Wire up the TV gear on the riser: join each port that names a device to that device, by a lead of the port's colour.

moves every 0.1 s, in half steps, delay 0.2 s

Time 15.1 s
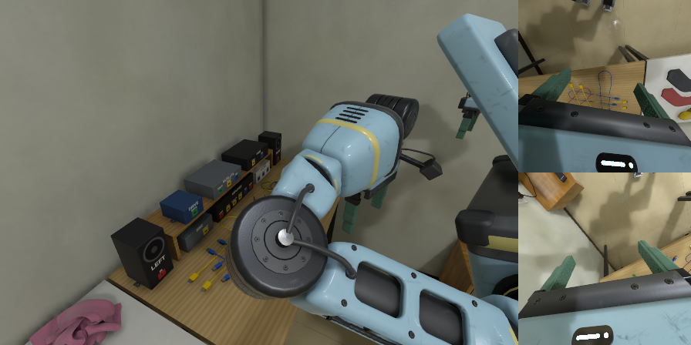C528 R685570457499600500426499433110e734520397 L557578349499600499426499433110e506543295

hold
B501499501
B504496503
B508492506
B512487509
B515483512
B519480515
B522477517
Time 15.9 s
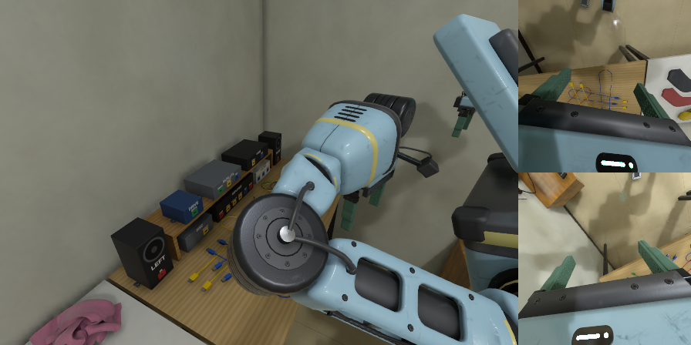C528 R683570462499600500427500432110e732520403 L556578352499600500427499432110e507543297

B525473520
B528470522
B531468524
B532467525
B533465526
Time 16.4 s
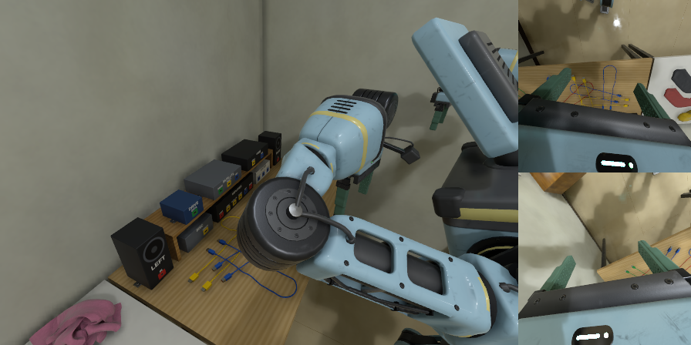C528 R674570483499600500432500427110e727520427 L555578364499600500432499427110e509543306

B535464527
B536463527
B536463527
B535463528
B534464527
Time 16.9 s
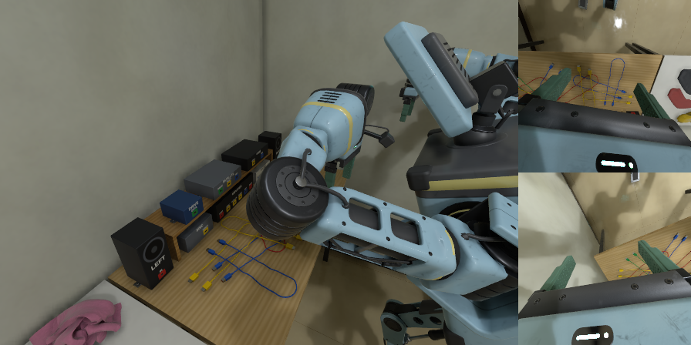C528 R658570512499600500440499420110e716520462 L551577382499600499439499420110e512543320

B534465526
B532467525
B530469524
B528471522
B525473519
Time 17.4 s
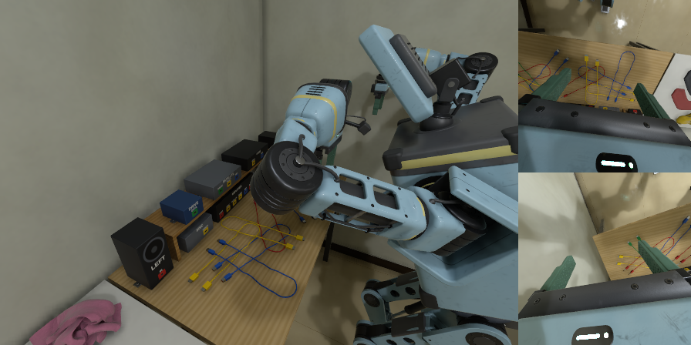C528 R638570540499600500448499415110e702520496 L546578400499600499448499415110e513543334

B522476517
B519480515
B515484512
B511488509
B508492506
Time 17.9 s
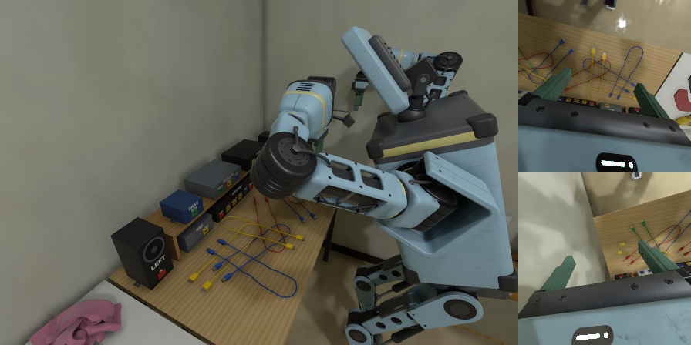C528 R623570559499600500454499411110e690520519 L541578413500600499454499411110e512543344

hold
hold
hold
hold
hold
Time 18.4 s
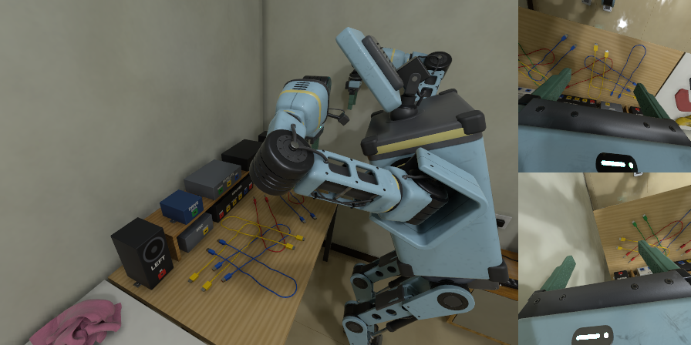C528 R618570564499600500456499410110e686520525 L539578416500600499456499410110e512543347

hold
hold
hold
R498512501501500502460 L492508493501500502460
R495530504502498505460 L480518485502500504460
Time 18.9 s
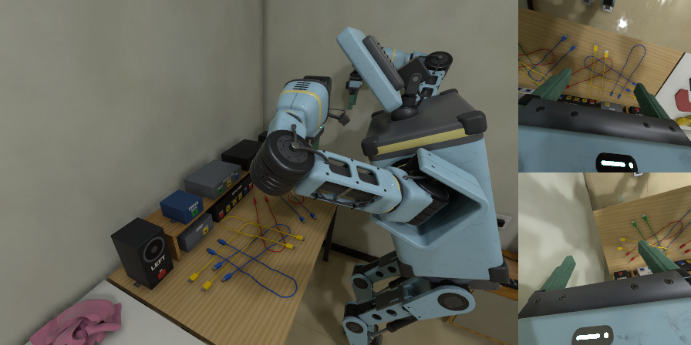C528 R619570563499600500456499410110e686520525 L539578416500600499456499410110e512543347

R490558507507496515460 L461534472502500505460
R486580508514494526460 L444548460506500508460
R484592509517488538460e564558491 L435556455508500512460
R483596510520484548469e571562478 L432558452507500515470
R476596509520484553500e564562477 L431560450507500516500
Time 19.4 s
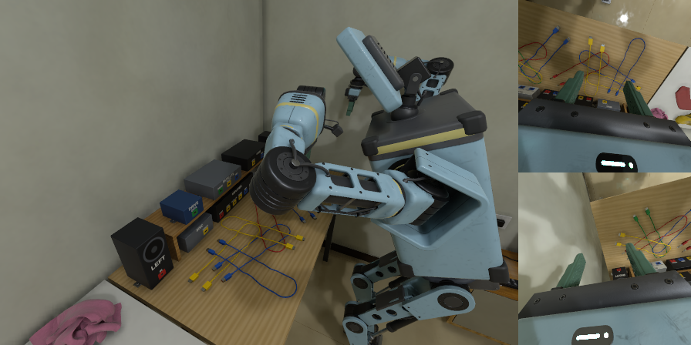C528 R617582565488599505458500409064e692527526 L531585410496600502456500410063e512550337

R465596505520484553500 L428562449508498518500
R451590498516490543500 L428562447509498520500
R438582493511496533500 L428562447509500520500
R423568487506502517500 L427562450509500520500
R415556482501508502500e440528571 L427562450512498521500
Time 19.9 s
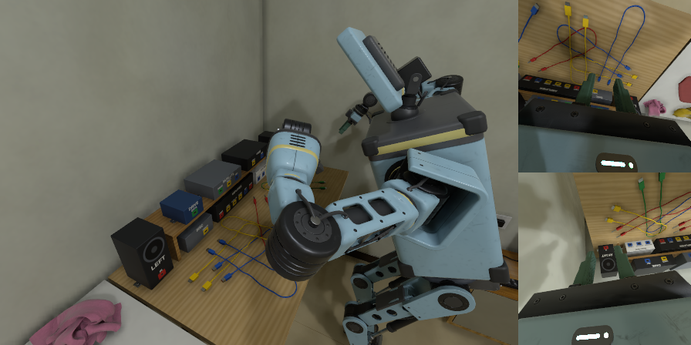C528 R608607566444582516471500404033e705542524 L512601396480598509456500410033e520563315

R409548480498512490500e428562583 L427562450511498519500
R410542482496516482500e423592586 L428560449508500518500
R413540483493518481500 L431558450507500516500
R417538483494516483500 L435556453507498515500
R431534483497510488500 L445548461505498511500
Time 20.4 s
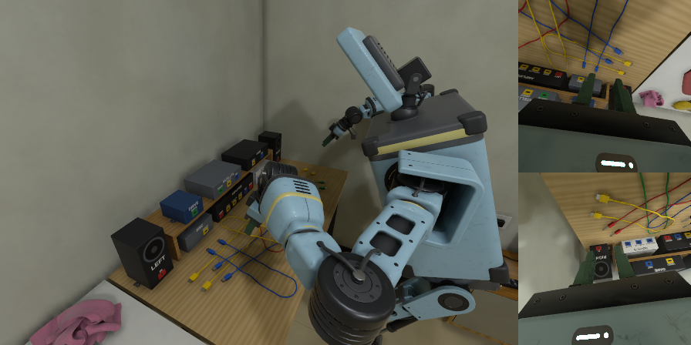C528 R585622561446581520465500406033e689556543 L492618382463591518456500410033e534572298

R445526486498506495500 L455538470504500509500
R463516491 L468524479
R477510493 L483514486
R489506496 L493506494
L497502499
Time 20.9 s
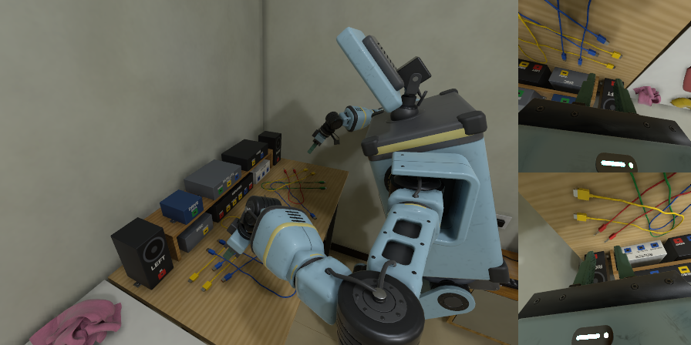C528 R568630557455587521457500410033e670579553 L479630372455587521457500410033e540574293

hold
hold
E500501
E498513
L500500500501500502500 E494530
E492541
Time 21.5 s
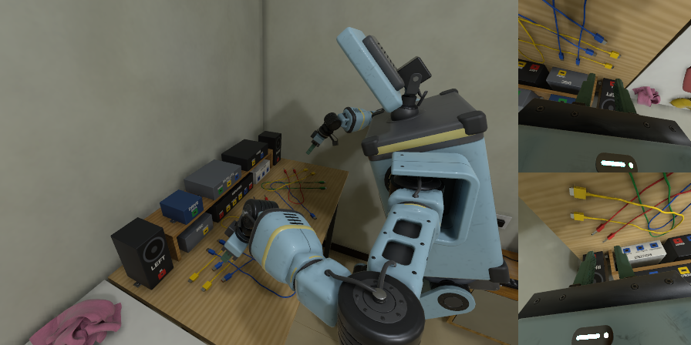C528 R567631556455587521457500410033e668581554 L478631371455587521457500410033e541574293

E493534
hold
hold
hold
hold
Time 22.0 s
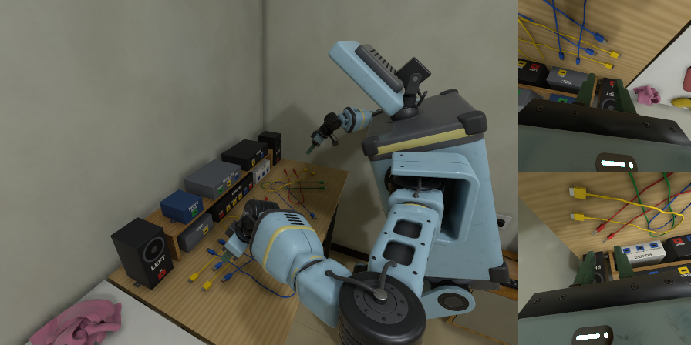C528 R567631556455587521457500410033e668581554 L478631371455586522457500410033e541574293

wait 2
L492508502500492500503
L483516502499480498500
L474526502499464498500
L466534504500448500500e452510542
L464536504500438500500
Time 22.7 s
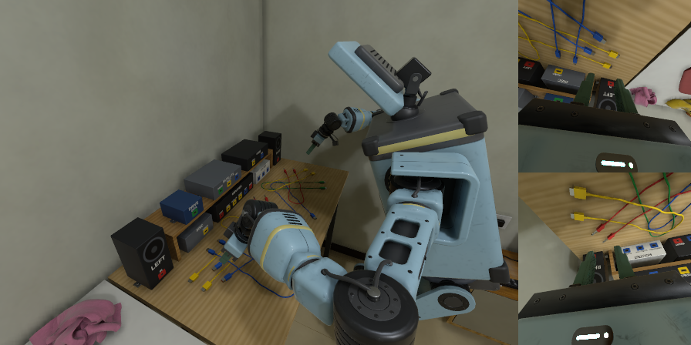C528 R567631556455587521457500410033e668581554 L476633371454587518463500407036e539574295

L463534503497432499500
L468536503497430499500
L470534504500428500500
L471534501500428500500e452518571
L471538501500430500500
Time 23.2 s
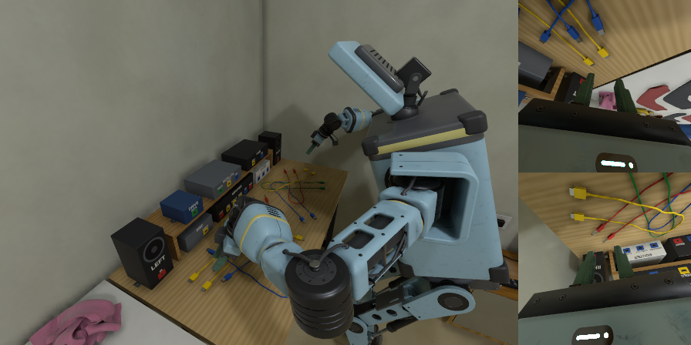C528 R567631556455587521457500410033e668581554 L467642372451587489520498402036e524579309

L472538503500434500500
L477542503500440500500
L483544502500450500500
L489542501500464500500
L494530501500482500500
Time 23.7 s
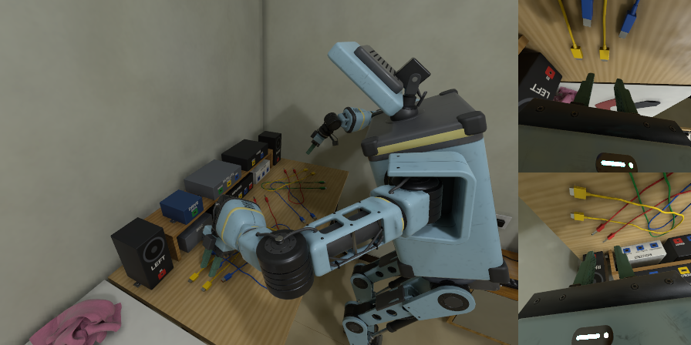C528 R567631556455587521457500410033e668581554 L459653373467586462574499433036e514586328

L498520501
L500510500501500502500
hold
hold
L500510500
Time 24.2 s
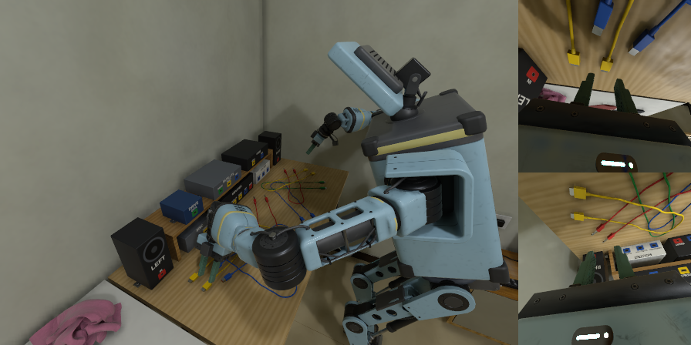C528 R567631556455587521457500410033e668581554 L458660373474586457585499447036e512590334

L500520500500502500500e498502505
L499528498
L499528498498504501500
L502528499
L500520500
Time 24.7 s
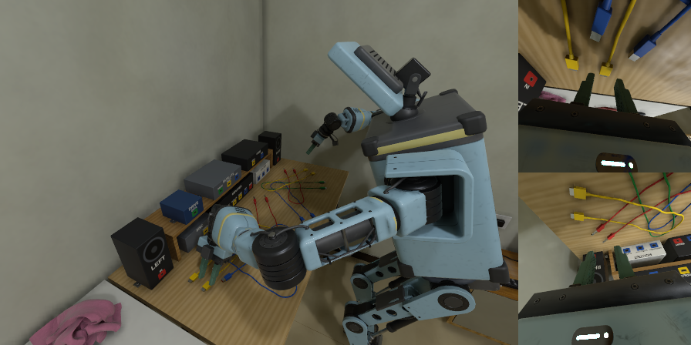C528 R567631556455587521457500410033e668581554 L458664373474586457584499446036e512591335

L500512500
L500508500
hold
hold
L500498500502500499464
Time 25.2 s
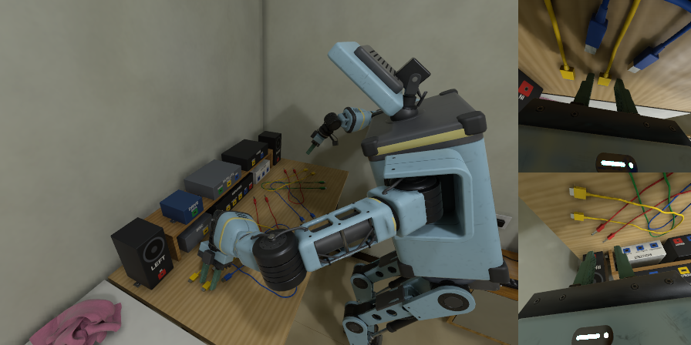C528 R567631556455587521457500410033e668581554 L458669372473586457583499445036e512593336

hold
L498500501500500500500
hold
hold
hold
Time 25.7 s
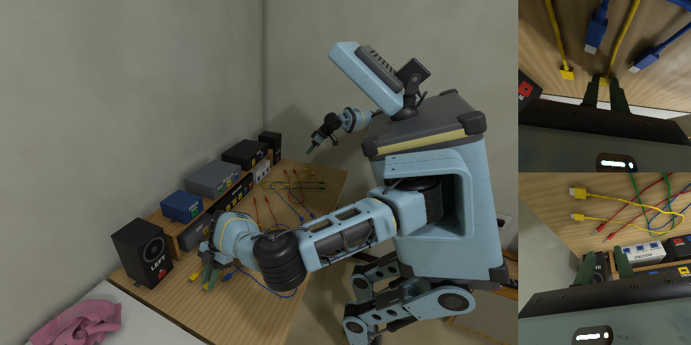C528 R567631556455587521457500410033e668581554 L458669372473586457583499445019e512593336

L500488500
L503472505
L509456527500508500500
L519450551500518500500
L526460579500530500500e489482523
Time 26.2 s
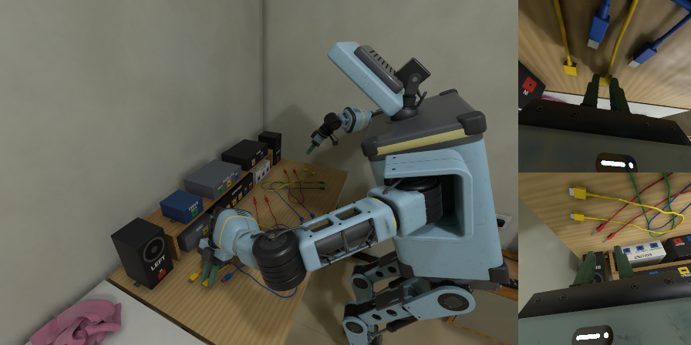C528 R567631556455587521457500410033e668581554 L458665374473586457583499444019e512592336

L531480594498538501500e488490535
L533492602498546501500e490498538
L534496604500552500500e492502538
L532496605502556499500e492500538
R500500500 L535498606500558500500e493500539
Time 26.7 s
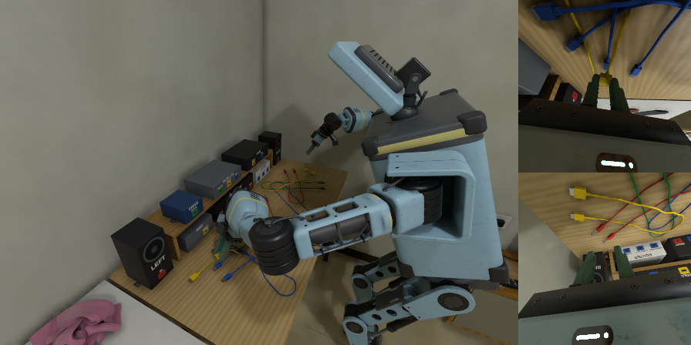C528 R567631556455587521457500410033e668581554 L466658397459586469559499419019e510589342

L535498606500560500500e494498541
L536496607500562500500e495498540
L536498607500560500500e496498542
L536500607501558502500e496498547
L531502607503554501500e499500552
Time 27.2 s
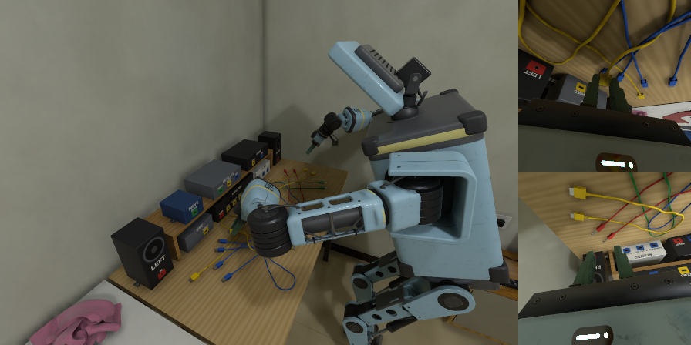C528 R567631556455587521457500410033e668581554 L475657426449586495507498400019e508589353

L528506606502550499500e502504557
L516516599500542500500e506508562
L499524588500532500500e508514561
L479524566502520499500e510514551
L468524543502510499500e510514538
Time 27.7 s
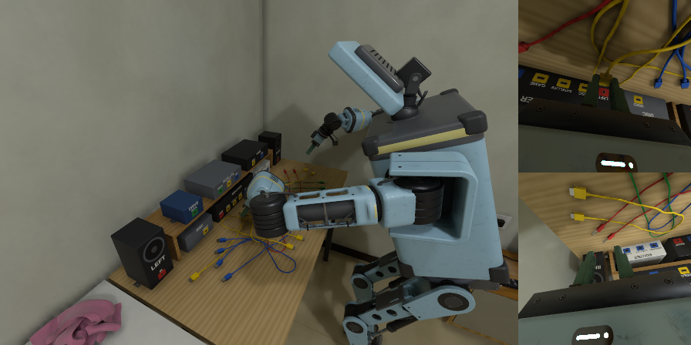C528 R567631556455587521457500410033e668581554 L482659454452586518462498408019e508590369

L470516524e507508523
L480512510501500502500
L490504503
hold
hold
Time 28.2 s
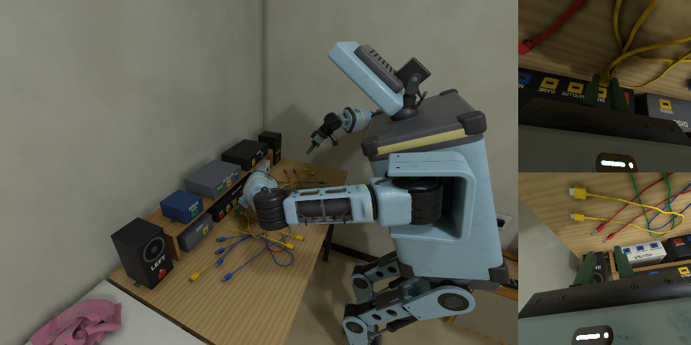C528 R567631556455587521457500410033e668581554 L475664463454586522455499411019e510593378

L493500504
L484500508
L482500509501500502500
L484500508
L484500508
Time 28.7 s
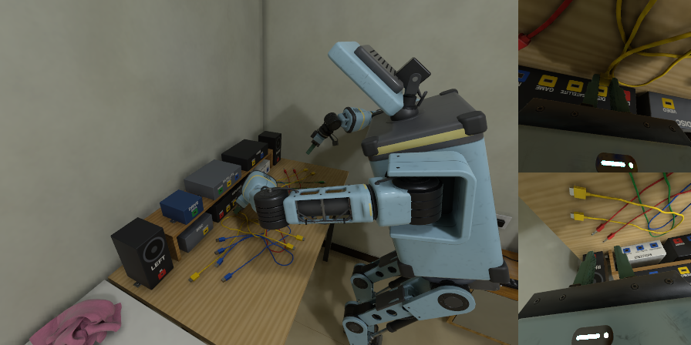C528 R567631556455587521457500410033e668581554 L473664464454586522455499411019e511593379

L486500507501500502500
L487500506
L489500505
L489500505
L489500505
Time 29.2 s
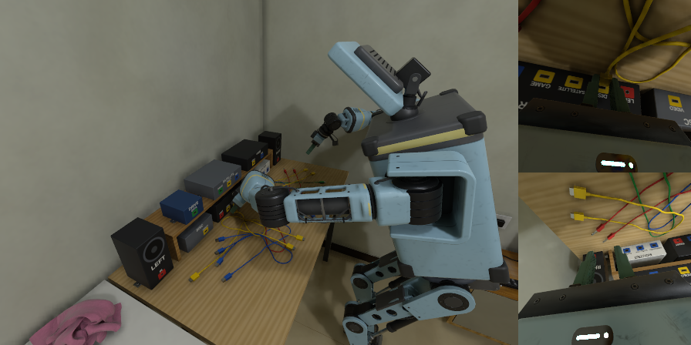C528 R567631556455587521457500410033e668581554 L469664466452585523455499411019e511594382

L489498505
L489498505
L490498507
L487498506
L484498508
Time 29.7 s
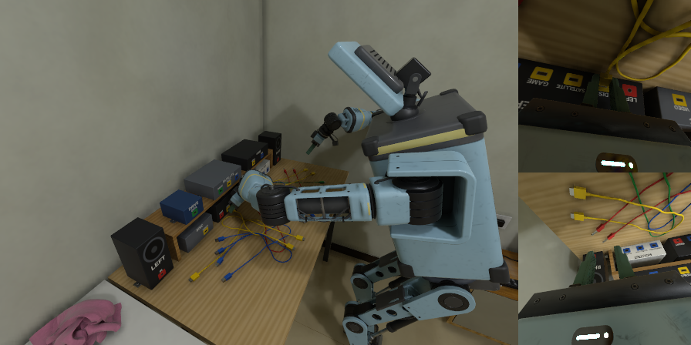C528 R567631556455587521457500410033e668581554 L467665467453585522455499411019e512594384

L482498509
L480498510504500503500
L482498509
hold
hold
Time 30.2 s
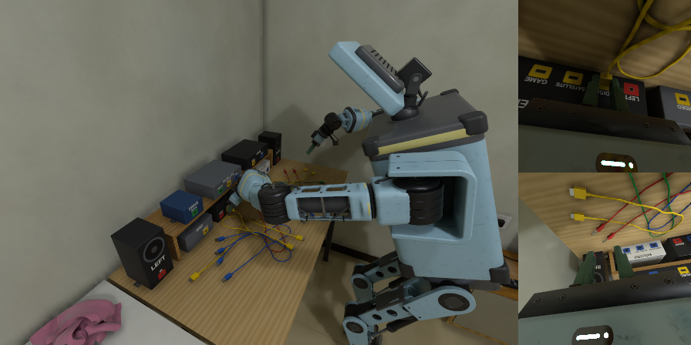C528 R567631556455587521457500410033e668581554 L466665468454586522455499411019e513594386

hold
L487498506
L493500504
L498500501
L502500499e497494495
L504500498
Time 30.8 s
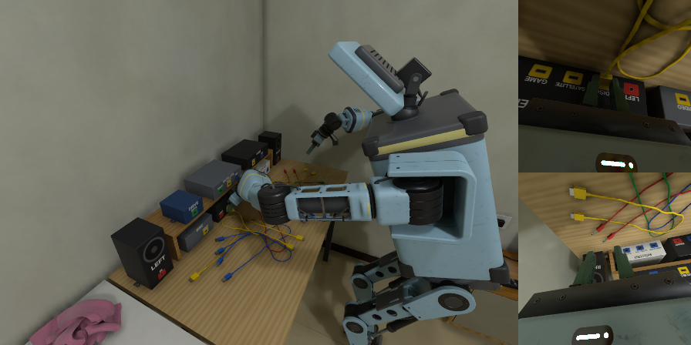C528 R567631556455587521457500410033e668581554 L466665468454586522455499411019e513594385

hold
hold
hold
L500500500500500500500
hold
hold
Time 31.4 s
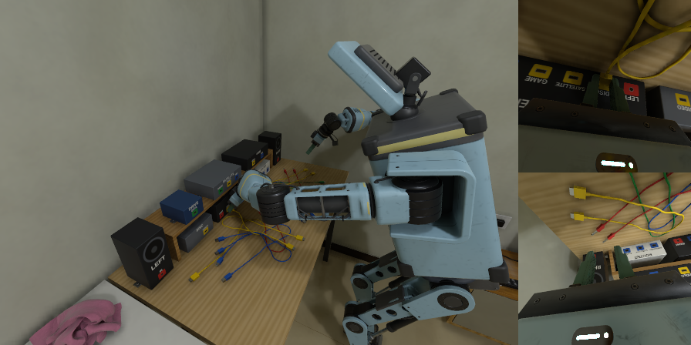C528 R566631556455587521457500410033e668581554 L466665468452585523455499411019e512594385

hold
R490510503500506500495 L502500499500500500516
R478522509500516500500 L504498498
R457538517500534500500 L511488495499500498500
R438552524501554502500 L516474488
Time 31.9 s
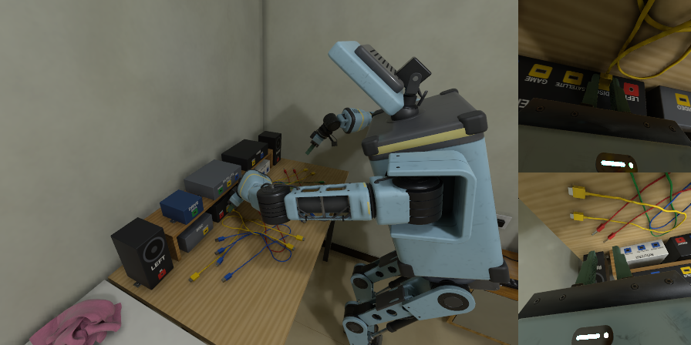C528 R565633557456587523454500411028e667582554 L466665468452585523455499411027e512594385

R428556527501568502500 L527458473
R427554528501576502500 L533446454
R425550528501574502500 L530446429
R427546528501570502500e370546460 L524456410497500499500e482466406
R443546520502554499500 L514470399e490468400
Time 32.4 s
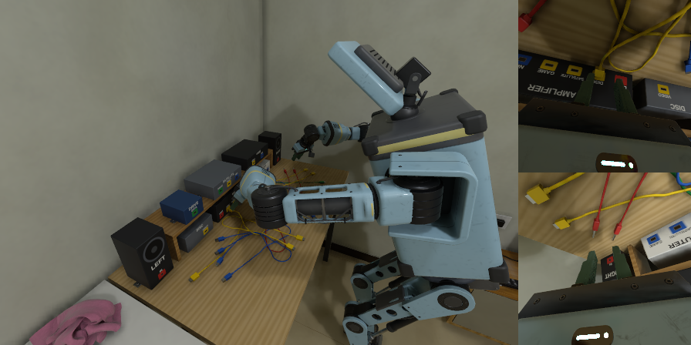C528 R548646564474587542414499450028e642602551 L472654460452585523455500411035e509589376

R460546513503536501500 L507480394e499478395
R481538507503518501500 L505484393498500496500e507482394
R493524504 L505484393e515482399
R500514500 L505484393e523482397
L503484394499500498500
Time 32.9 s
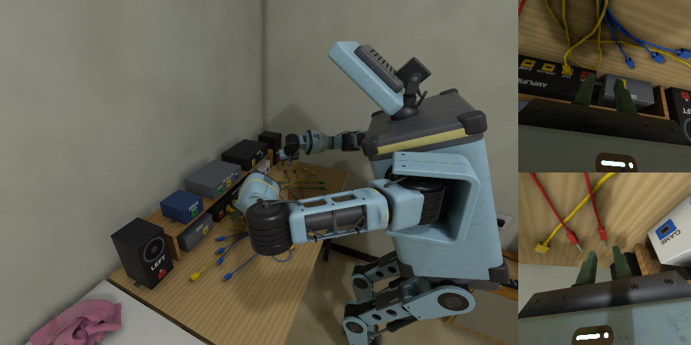C528 R536658568491587549401499484028e619611543 L475647433454586522455499411035e507582348

R501500502 L503484394
L503484394499500498500
L503484394
L504484395499500498500
L504484400
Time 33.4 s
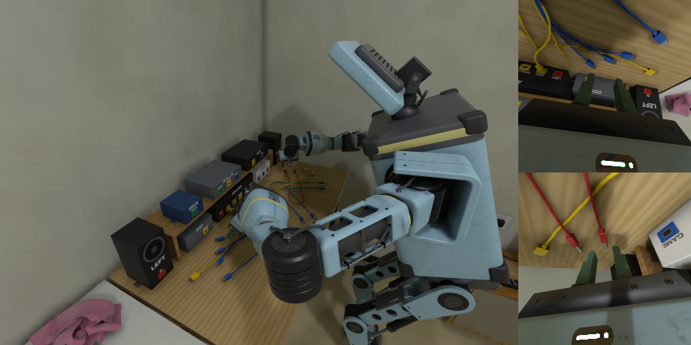C528 R536659568491586549401499483028e619611542 L476642403454586522455499411035e517578320

L502486405
L503488420499500498500
L502492436
L500494460
L501496475
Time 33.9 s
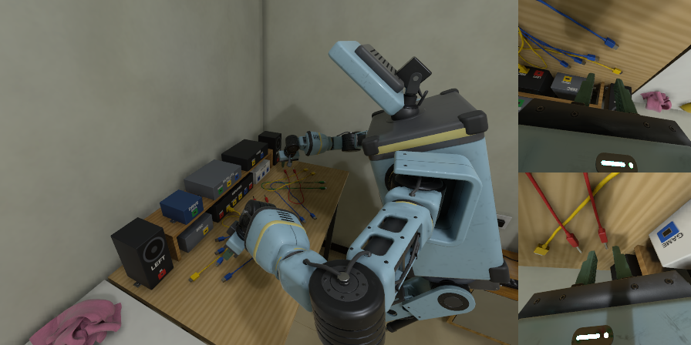C528 R536659568491586549401499483028e619611542 L477638378456587522455499411035e533575299

L501498488
hold
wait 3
L498500501
hold
hold
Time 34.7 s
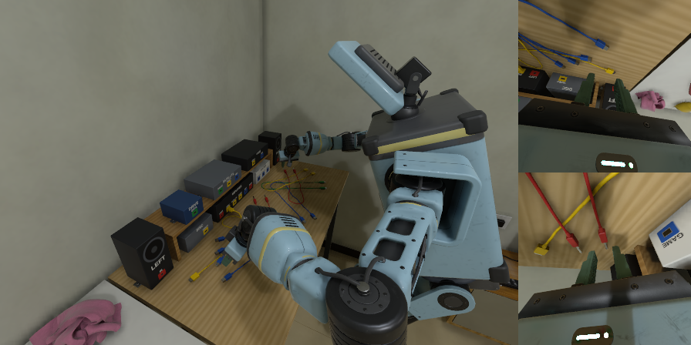C528 R536659568491586549401499483028e619611542 L478638374456587521455499411035e538574295

hold
R500510500
R500522500498502501500
R498530501498504501500
R498532501
R499530498499502498500
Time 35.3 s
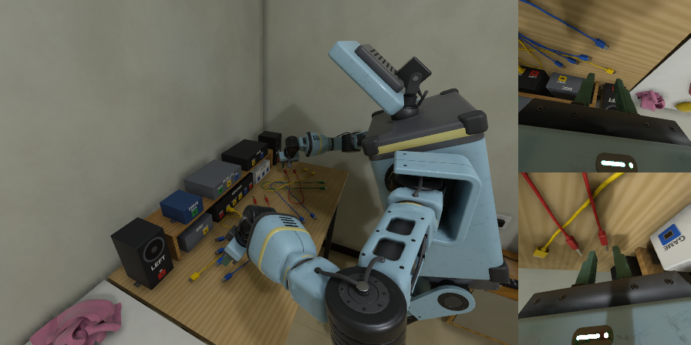C528 R536661568491587549401499484028e619612542 L477638374456587521455499411035e538574295

R502522499
R500514500
R500508500
hold
hold
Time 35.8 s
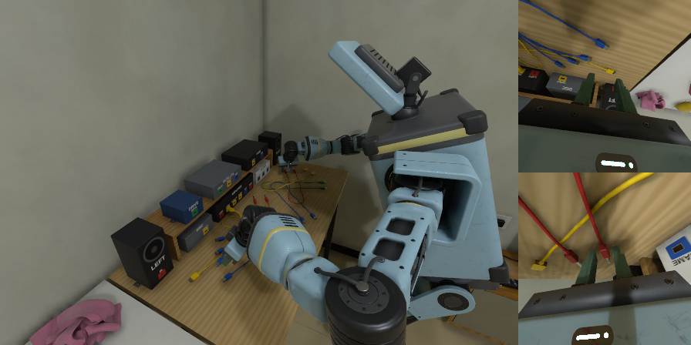C528 R536668568492587549401499486028e617614540 L477638374456587521455499411035e538574295

R500500500501500502472
hold
hold
hold
hold
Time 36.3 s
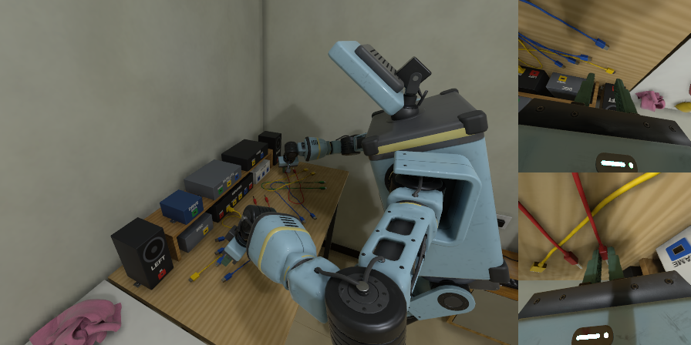C528 R536668568492587549401498486012e618615540 L477638374456587521455499411035e538574295

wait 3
R501488502
R502474504499496498500
R508458516499482498500
R517452530497464499500
R522466540497446499500
R525486546497434499500e575464539
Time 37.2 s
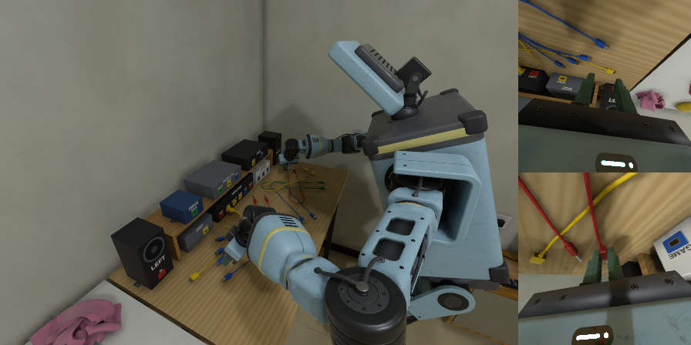C528 R537663569490587548402499480012e620613542 L477638374456587521455499411035e538574295

R523498547497430499500e571462531
R520502548497430499500
R510508551497434499500
R503516550497440499500
R486518545499458498500
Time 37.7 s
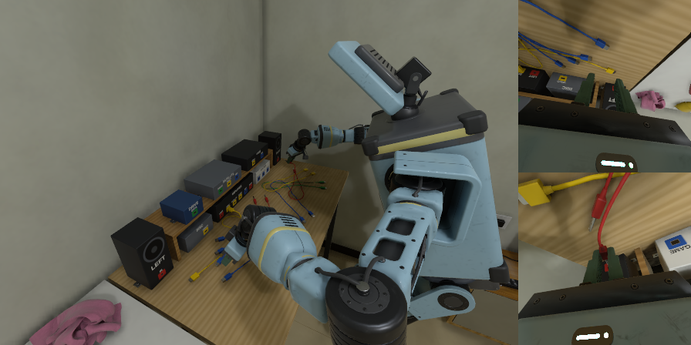C528 R543659581465588533430499429012e638603550 L477637374456587522455499411035e538574295

R475520535502480499500
R472516521502492499500
R481510512
R491504504
R498502501
